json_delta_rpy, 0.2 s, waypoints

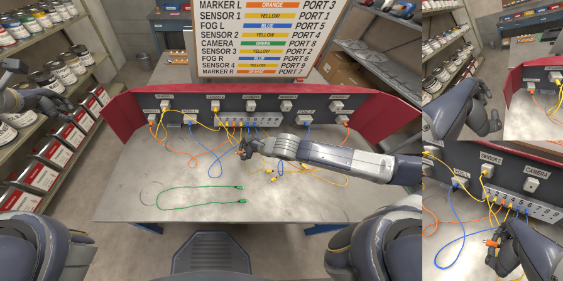R 456 -127 888, -7 39 -92, 100 -2 -8, 3, tips 18 34 106, 18 58 108, 7 45 62, -10 43 56, -22 42 51. L 473 446 1104, 19 -33 -93, -87 -50 0, 15, tips 18 -26 106, 17 -69 107, 6 -44 74, -10 -41 66, -22 -40 59. Base. Head 0 52. Camera 108 1 1434, 61 0 -79, 0 -100 0

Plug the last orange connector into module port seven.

{"right": {"position": {"x": 12.7, "y": -18.6, "z": 11.3}, "rotation": {"roll": 0.0, "pitch": 4.5, "yaw": -13.7}, "grip": 0.00, "thumb": {"thumb_x": 0.3, "thumb_y": 8.3, "thumb_z": -4.3}, "index": {"index_x": 1.8, "index_y": -10.4, "index_z": -5.9}, "middle": {"middle_x": 0.0, "middle_y": -0.6, "middle_z": 0.1}, "ring": {"ring_x": 0.2, "ring_y": -0.4, "ring_z": 0.2}, "little": {"little_x": 0.7, "little_y": -0.9, "little_z": 0.6}}, "left": {"position": {"x": 0.1, "y": 0.1, "z": -0.2}, "thumb": {"thumb_x": -0.1, "thumb_y": 0.0, "thumb_z": 0.0}, "index": {"index_x": -0.1, "index_y": -0.7, "index_z": 0.1}, "middle": {"middle_x": 0.0, "middle_y": 0.0, "middle_z": 0.1}, "ring": {"ring_x": -0.1, "ring_y": -0.1, "ring_z": -0.6}, "little": {"little_x": 0.4, "little_y": 0.0, "little_z": -0.2}}, "head": {"pan": -0.2, "tilt": 0.0}}
